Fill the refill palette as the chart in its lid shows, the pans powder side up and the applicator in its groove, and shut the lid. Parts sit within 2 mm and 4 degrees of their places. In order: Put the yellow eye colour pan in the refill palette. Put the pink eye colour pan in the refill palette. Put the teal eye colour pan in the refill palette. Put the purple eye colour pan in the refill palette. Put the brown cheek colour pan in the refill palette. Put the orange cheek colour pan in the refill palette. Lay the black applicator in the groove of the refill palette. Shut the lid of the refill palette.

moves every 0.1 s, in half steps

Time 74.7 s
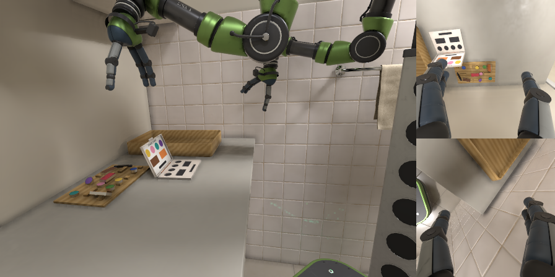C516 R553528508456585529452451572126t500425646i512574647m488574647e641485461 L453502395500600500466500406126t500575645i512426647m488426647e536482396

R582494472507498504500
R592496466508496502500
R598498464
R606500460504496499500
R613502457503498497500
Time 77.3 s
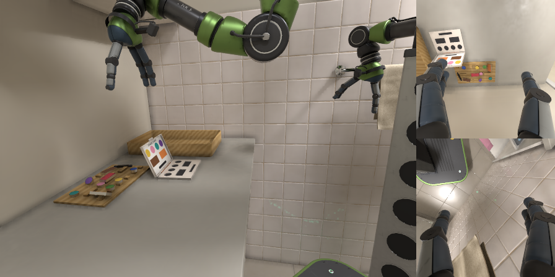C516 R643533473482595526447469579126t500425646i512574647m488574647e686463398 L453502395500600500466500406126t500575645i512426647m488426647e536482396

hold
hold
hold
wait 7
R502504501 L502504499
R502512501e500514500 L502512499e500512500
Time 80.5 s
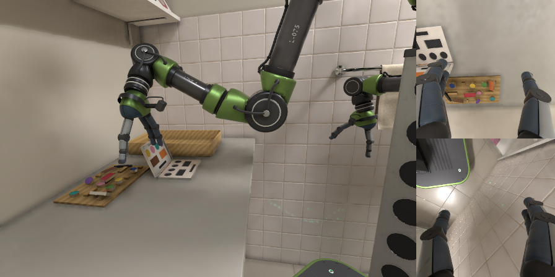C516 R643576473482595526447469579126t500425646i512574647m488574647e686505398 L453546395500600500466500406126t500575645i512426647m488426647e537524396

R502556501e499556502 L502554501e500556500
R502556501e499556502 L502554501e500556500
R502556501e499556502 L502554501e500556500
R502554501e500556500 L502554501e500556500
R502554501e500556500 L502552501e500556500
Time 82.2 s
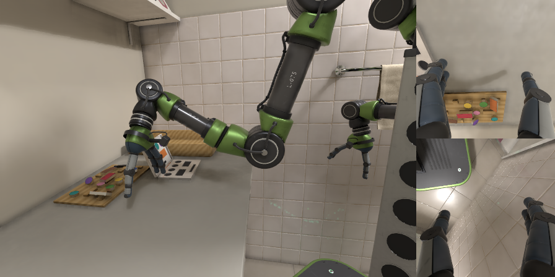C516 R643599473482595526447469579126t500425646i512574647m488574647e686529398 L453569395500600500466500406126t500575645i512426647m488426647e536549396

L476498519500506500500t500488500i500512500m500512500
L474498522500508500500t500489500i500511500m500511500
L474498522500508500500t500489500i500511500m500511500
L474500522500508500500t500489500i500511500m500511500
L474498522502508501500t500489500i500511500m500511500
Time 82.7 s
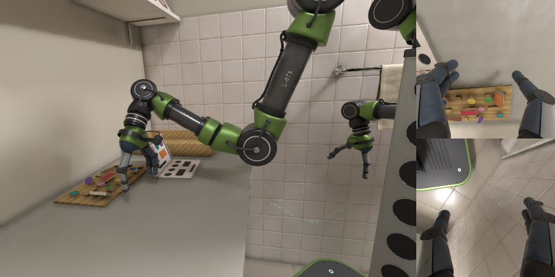C516 R643599473482595526447469579126t500425646i512574647m488574647e686529398 L448569399501600500461500408092t500555646i512446647m488446647e532547398

L474498522502508501500t500489499i500511498m500511498
L474498522499508502500t500489495i500511494m500511494
L474498522499508502500t500489490i500512489m500512489
L474500520499508502500t500487485i500513486m500513486
L474500520500508500500t500489488i500511489m500511489
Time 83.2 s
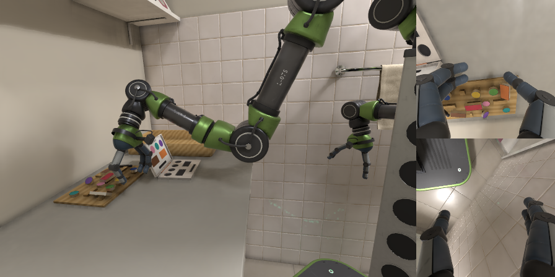C516 R643599473482595526447469579126t500425646i512574647m488574647e686529398 L443569403500600500456500410060t500540639i512463639m488463639e527545400

L472498520500508500500t500489493i500510494m500510494
L474498522500508500500t500494498i500505499m500505499
L474498522502508501500t500494497i500504498m500504498
L474498522502508501500t500496500i500503500m500503500
L474498520500508500500t500495498i500504499m500504499
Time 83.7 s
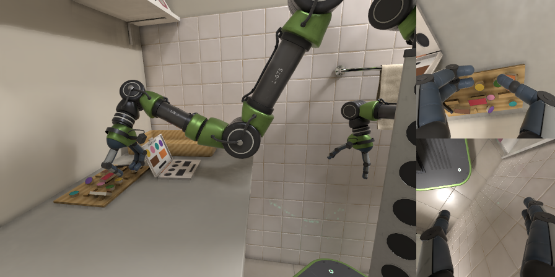C516 R643599473482595526447469579126t500425646i512574647m488574647e686529398 L436569407500600500451500413034t500526629i512475630m488475630e523543401

L474498520499508502500t500490496i500508498m500508498
L474498520499508502500t500498500i500501500m500502500
L474500522501508502500t500495499i500504499m500504499
L474500522502508501500t500504503i500498501m500498501
L474504520500506500500
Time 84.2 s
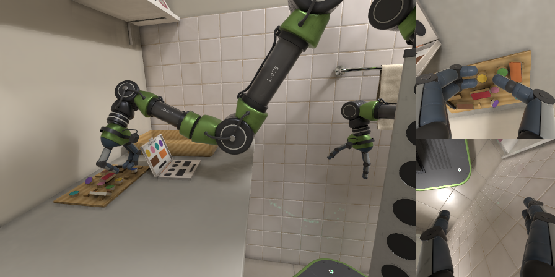C516 R643599473482595526447469579126t500425646i512574647m488574647e686529398 L431569411500600500447500416023t500520628i512479630m488480630e518540403

L474510520500506500500
L474516520500506500500
L478528519500508500500
L481534516
L489528511
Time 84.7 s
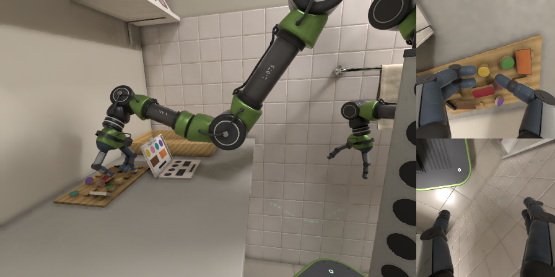C516 R642599473482595526447469579126t500425646i512574647m488574647e686529398 L425572415501600500442500418028t500523630i512478630m488478630e515538405

L495516505501502502500
hold
hold
hold
hold
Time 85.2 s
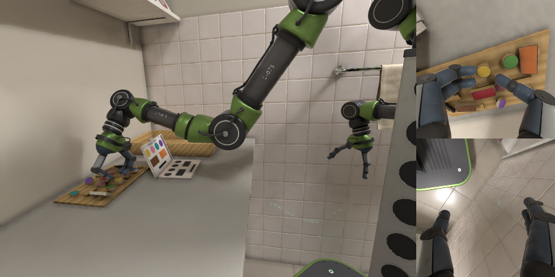C516 R643599473482595526447469579126t500425646i512574647m488574647e686529398 L424575416500600500441500419028t500523630i512478630m488478630e515538405

hold
hold
hold
L500498500
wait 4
L504506501
L504516501
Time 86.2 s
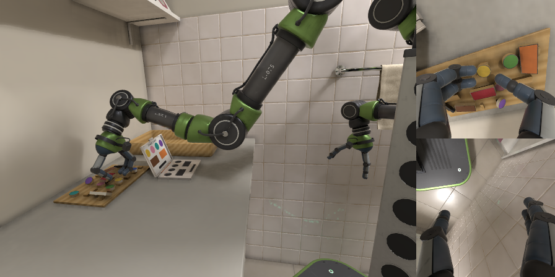C516 R642599473482595526447469579126t500425646i512574647m488574647e686529398 L423576416500600500441500419028t500523630i512478630m488478630e515538405

L504524501498500499500
L502524501
L502516501
hold
hold
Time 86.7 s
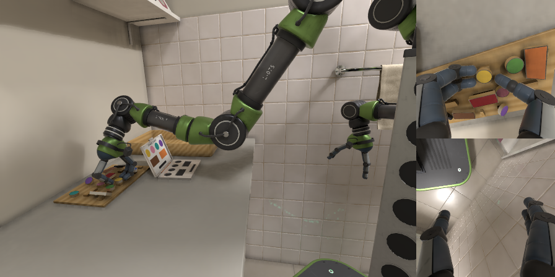C516 R642599473482595526447469579126t500425646i512574647m488574647e686529398 L424580416500600499441500419028t500523630i512478630m488478630e515538405

hold
Lt500495500i500505500m500505500
hold
Lt500495500
Lt500495500i500505500m500505500
Lt500500499i500499500m500505500
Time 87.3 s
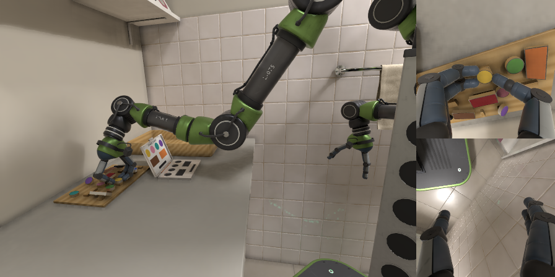C516 R642599473482595526447469579126t500425646i512574647m488574647e686529398 L424580416500600499441500419019t500518630i512482631m488483631e515538405

Lt500499499i500501500m500501500
Lt500497498i500502499
Li500502499
L502494499
L502484499t500498499m500501499
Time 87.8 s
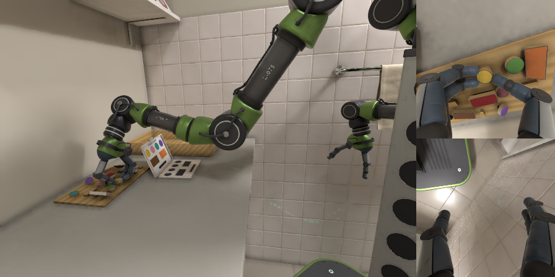C516 R642599473482595526447469579126t500425646i512574647m488574647e686529398 L424580416500600499441500419019t500518629i512481631m488483631e515538405

L502476499
L502468501
L502472501
L502480501
hold
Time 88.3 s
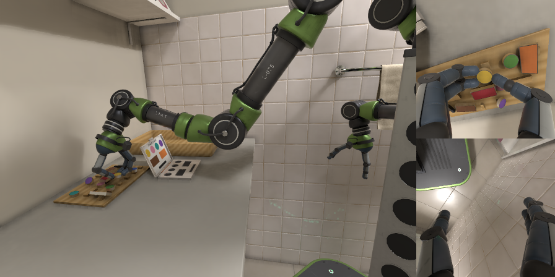C516 R643599473482595526447469579126t500425646i512574647m488574647e686529398 L424575416500600499441500419019t500518629i512481631m488483630e514538406

hold
hold
hold
L502478499
L502458499
L508440492
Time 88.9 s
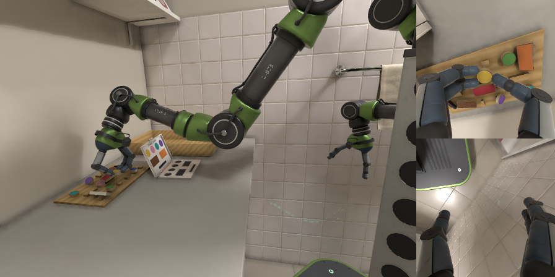C516 R642599473482595526447469579126t500425646i512574647m488574647e686529398 L424573416500600499441500419019t500518629i512481631m488483630e514537406

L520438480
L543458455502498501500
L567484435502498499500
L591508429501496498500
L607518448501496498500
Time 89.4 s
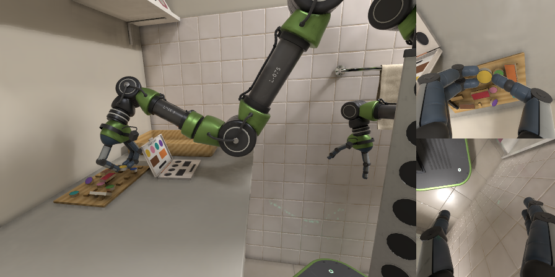C516 R642599473482595526447469579126t500425646i512574647m488574647e686529398 L435566407500600500443500418019t500518629i512481631m488483630e520542402

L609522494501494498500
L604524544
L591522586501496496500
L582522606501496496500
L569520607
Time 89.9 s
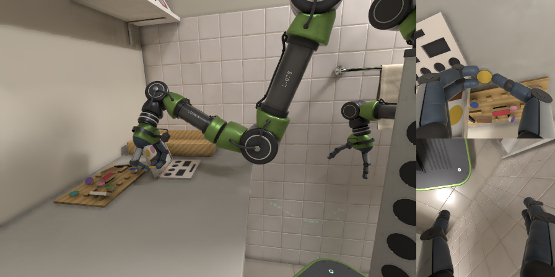C516 R643599473482595526447469579126t500425646i512574647m488574647e686529398 L454571418501600501445502416018t500518629i512482631m488483630e535548401

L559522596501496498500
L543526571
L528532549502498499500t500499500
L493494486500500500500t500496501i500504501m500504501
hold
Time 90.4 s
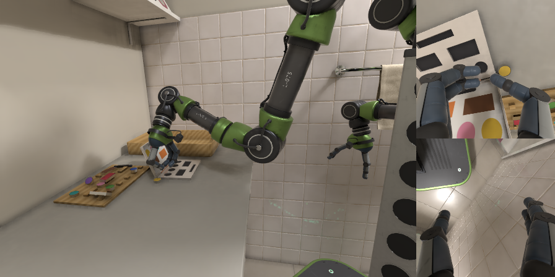C516 R643599473482595526447469579126t500425646i512574647m488574647e686529398 L459575428502600501446502416013t500515629i512484630m488485631e539548404

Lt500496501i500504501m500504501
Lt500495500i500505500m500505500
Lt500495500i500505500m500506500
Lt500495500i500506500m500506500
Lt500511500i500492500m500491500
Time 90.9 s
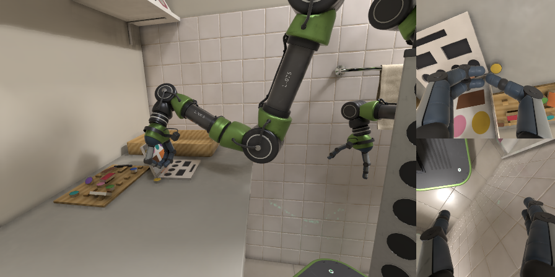C516 R643599473482595526447469579126t500425646i512574647m488574647e686529398 L458573426502600501446502416000t500508630i512491631m488492631e538548404

Lt500515500i500487500m500486500
hold
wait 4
L502498499
hold
hold
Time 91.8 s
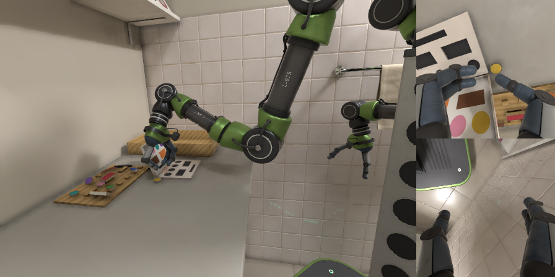C516 R643599473482595526447469579126t500425646i512574647m488574647e686529398 L458573426502600501446502416029t500523630i512478631m488478631e538548404

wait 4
L501498498500508500500
L501500496501516498500
L503500495501528496500
L503502495501538496500
L504502493501544496500
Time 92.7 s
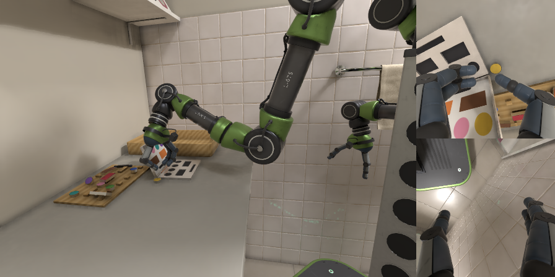C516 R643599473482595526447469579126t500425646i512574647m488574647e686529398 L458573425503600501436503423029t500523630i512478631m488478631e539549402

L504502493502548494500
L502502492503548495500
L502502492503548495500
L503502490503548495500
L504502493503548495500
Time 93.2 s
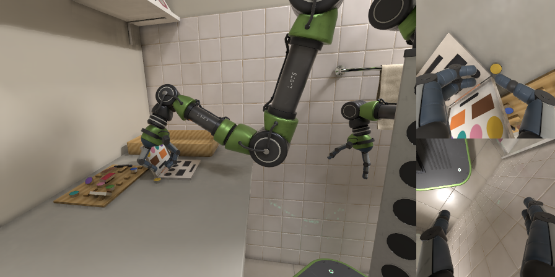C516 R643599473482595526447469579126t500425646i512574647m488574647e686529398 L459574424508600501414507449029t500523630i512478631m488478631e542550400

L504502493505548495500
L502502492505548495500
L502502492505548495500
L502502492505544495500
L504502493505536495500
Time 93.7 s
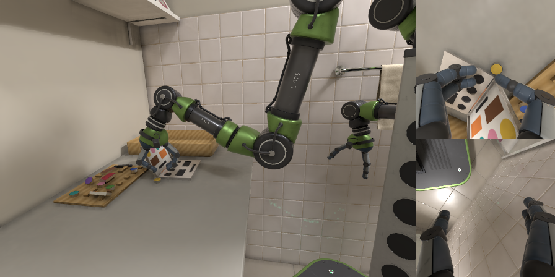C516 R643599473482595526447469579126t500425646i512574647m488574647e686529398 L459575423512599501403511477029t500523630i512478631m488478631e544550398

L503500495505528497500
hold
hold
hold
hold
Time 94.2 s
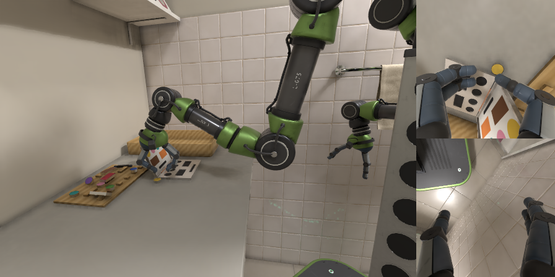C516 R643599473482595526447469579126t500425646i512574647m488574647e686529398 L459575422513599501401513493029t500523630i512478631m488478631e544551397

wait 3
L502506501
L502514501
L502518501
L500518500500502500500
L500518500
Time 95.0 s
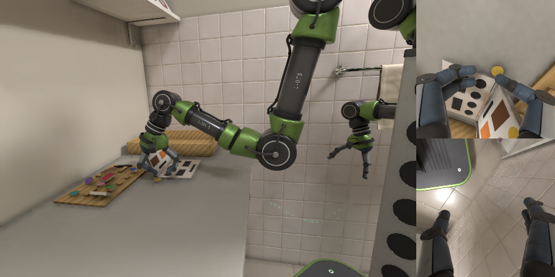C516 R643599473482595526447469579126t500425646i512574647m488574647e686529398 L459578422513599501401513493029t500523630i512478631m488478631e545551397

L502518499
L502518499
L502516499
L500512500
L501506498
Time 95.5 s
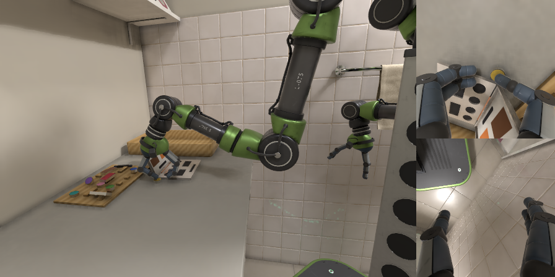C516 R643599473482595526447469579126t500425646i512574647m488574647e686529398 L459581422514599501401514493028t500523629i512478631m488478631e546551396

L500502492
L498502485
L495502478t500501501
L495500478
L496500482t500502501
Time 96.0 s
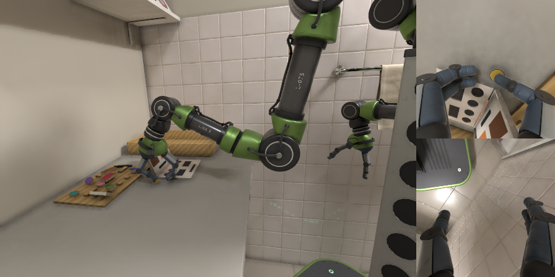C516 R643599473482595526447469579126t500425646i512574647m488574647e686529398 L459581419513599501401513493028t500522629i512478631m488478631e547551396

L498498491
L501486496
L501474498t500502501
L498464499499500502500
L494464498499500504500t500499500
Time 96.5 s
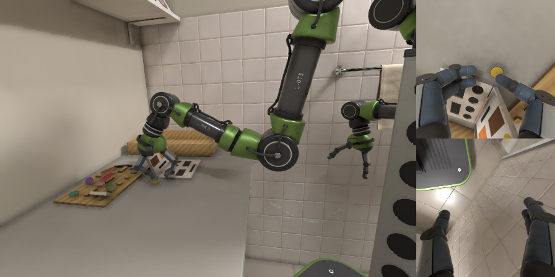C516 R643599473482595526447469579126t500425646i512574647m488574647e686529398 L458577418513599501401513493030t500524630i512478631m488478631e546551396

L490474499500500508500t500499500
L485486500499500512500
L484494500498500514500
L482498499498500514500
L484498498500500515500
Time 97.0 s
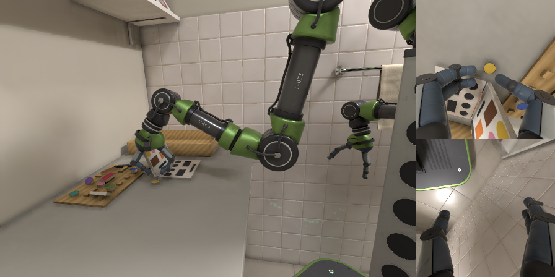C516 R643599473482595526447469579126t500425646i512574647m488574647e686529398 L455575418505600500400505493029t500523630i512478631m488478631e546551396

L484500498501500513500
hold
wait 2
L500498500
hold
hold
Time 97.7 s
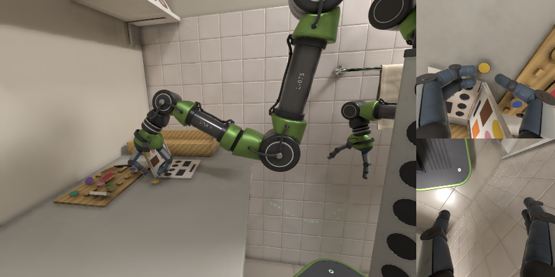C516 R643599473482595526447469579126t500425646i512574647m488574647e686529398 L453575418500600500400500493029t500523630i512478631m488478631e547551395

hold
L502512501
L502524501
L502536501
L501538502
L502538501
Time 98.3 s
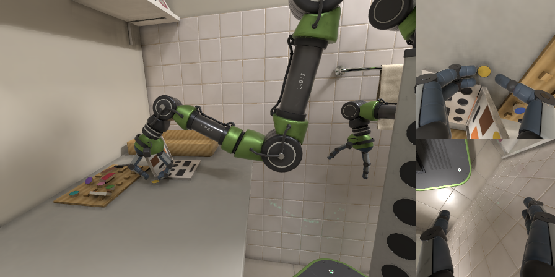C516 R643599473482595526447469579126t500425646i512574647m488574647e686529398 L453580418500600500400501493029t500523630i512478631m488478631e548551395

L502536501
hold
L500512500499498502500
hold
Lt500501500
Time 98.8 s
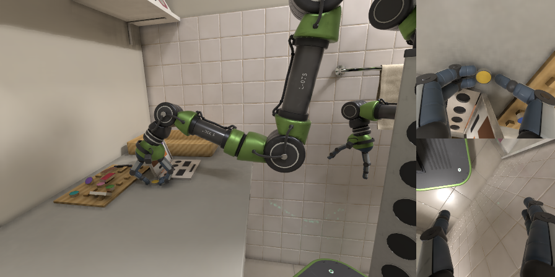C516 R643599473482595526447469579126t500425646i512574647m488574647e686529398 L452584418500600500400500493028t500523629i512478631m488478631e549552395

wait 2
Lm500500499
Lt500502501
Li500499500
hold
Lt500502502
hold
Lt500496502i500505500m500504501
Lt500496501
Lt500495500m500505500
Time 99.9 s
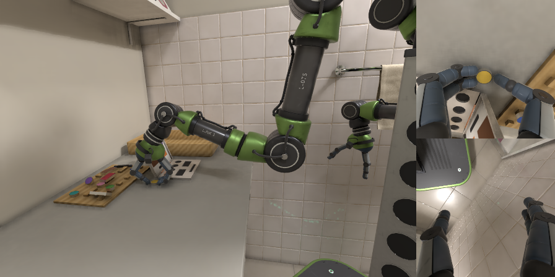C516 R643599473482595526447469579126t500425646i512574647m488574647e686529398 L452584418499600500400499492022t500520630i512481631m488481631e550552395

Lt500495500i500505500m500505500
Lt500495500i500505500m500505500
L504504499t500499500i500501500m500501500
Lt500498499i500501499m500501499
hold
L504500501t500498499
L502492501
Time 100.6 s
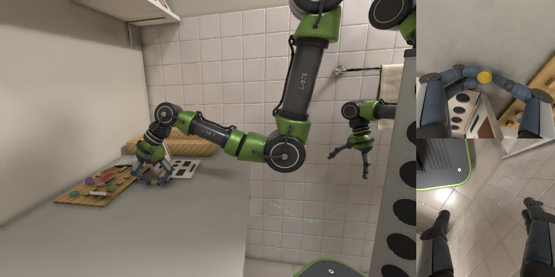C516 R643599473482595526447469579126t500425646i512574647m488574647e686529398 L453584418499600500400499492019t500519629i512483631m488482631e550552395

L502484501
L502474501
L502468501
L502466501
L502466501
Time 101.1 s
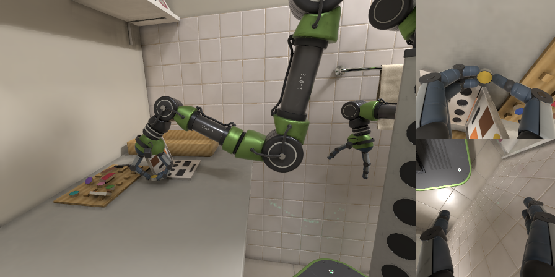C516 R643599473482595526447469579126t500425646i512574647m488574647e686529398 L453580418500600500400500492019t500519629i512483631m488482631e548551395

L500468500
L500474500
hold
hold
hold
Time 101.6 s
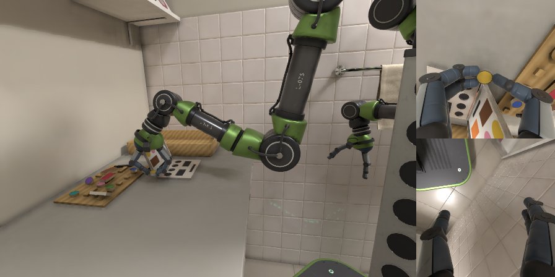C516 R643599473482595526447469579126t500425646i512574647m488574647e686529398 L453575418500600500400500493019t500519629i512483631m488482631e547551395

hold
L503498503500494500500
L506498508500484500500
L511496513500472500500
L514496518500462500500
L515496521500456500500
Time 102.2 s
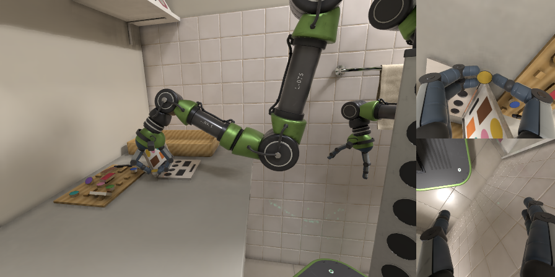C516 R643599473482595526447469579126t500425646i512574647m488574647e686529398 L454575420500600500402500480019t500519629i512483631m488482631e547551396

L517496523500452500500
L517496523500450500500
L519496524498450499500
L516494525500450500500
L516494525500450500500
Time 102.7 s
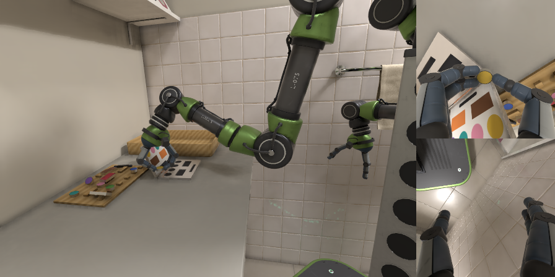C516 R643599473482595526447469579126t500425646i512574647m488574647e686529398 L457574424500600500413500451019t500519629i512483631m488482631e544550399

L516494525500450500500
L517496523498450499500
L517496523500452500500
L515500521500456500500
L512510516500466500500
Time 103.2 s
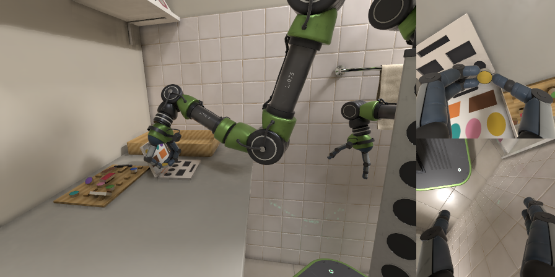C516 R643599473482595526447469579126t500425646i512574647m488574647e686529398 L460574429500600500435500424019t500519629i512483631m488482631e541549403

L510524511500476500500
L507534506501486498500
L505538503
L502526501
L502514501
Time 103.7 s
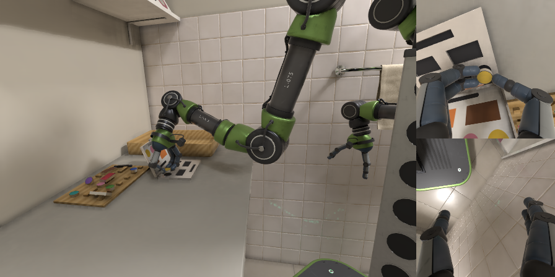C516 R643599473482595526447469579126t500425646i512574647m488574647e686529398 L461580431500600500446500416019t500519629i512483631m488482631e541549404

hold
L500500500499500502500
hold
hold
L502498499
hold
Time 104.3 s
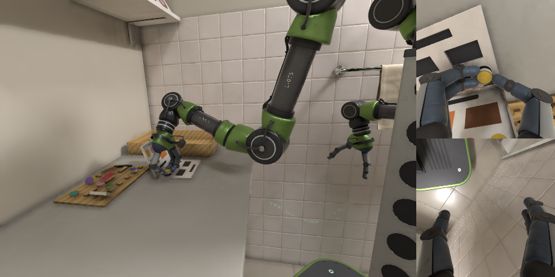C516 R643599473482595526447469579126t500425646i512574647m488574647e686529398 L461580431500600500446500416019t500519629i512483631m488482631e541549404

hold
hold
L502504501
L502510501
L502510501
L502506501t500499500
